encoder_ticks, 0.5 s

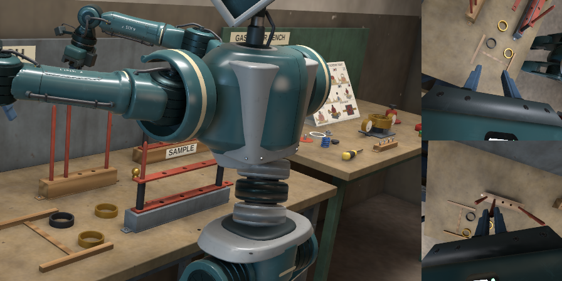R joints 97 -7 -85 35 -92 84 13, 627 40 328, 20 12 -97, 50 -87 -1, 11. L joints 105 70 -99 89 -59 87 -54, 457 339 324, -2 -46 -89, -96 -24 14, 44. Torso joints 434. Base. Camera -724 988 700, 62 -73 -29, -73 -67 12
3152,1968,1076,2448,1007,3009,2191,11,3241,2842,926,3060,1377,3040,1428,44,434,0,0,2048

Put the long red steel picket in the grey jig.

3185,2066,1089,2684,1019,3047,2333,0,3241,2842,926,3062,1377,3040,1428,44,435,0,0,2048
